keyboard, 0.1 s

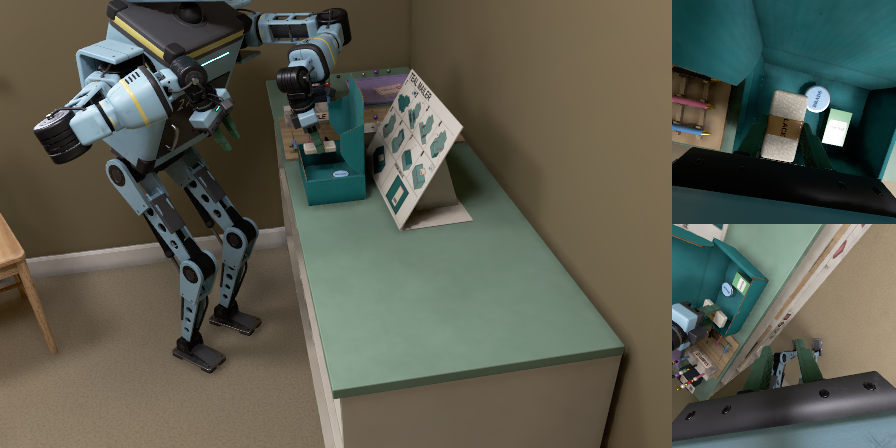R -295 701 1540, 31 92 25, -43 37 -82, 32. L -86 825 1752, 27 96 5, 16 0 -99, 44. Base. Camera 918, -2 53 85, 100 5 0

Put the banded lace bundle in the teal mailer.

L> f19 w1 x10
